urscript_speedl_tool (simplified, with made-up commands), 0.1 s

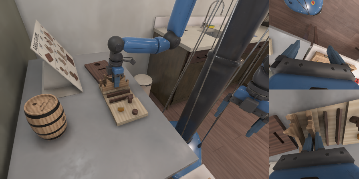R -63 461 607, 0 100 1, 45 1 -89, 10. L 376 356 297, -9 99 -8, 66 0 -75, 94. Base. Camera 515, 6 63 78, 100 -9 0

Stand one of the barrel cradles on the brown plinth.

right: speedl(in_tool([-0.001, 0.000, -0.025, 0.00, 0.00, 0.00]), a=5)
right: rq_move(255)
left: speedl(in_tool([0.000, 0.000, 0.000, 0.00, 0.00, 0.00]), a=5)
left: rq_move(0)
set_base([0.000, 0.000, 0.00])
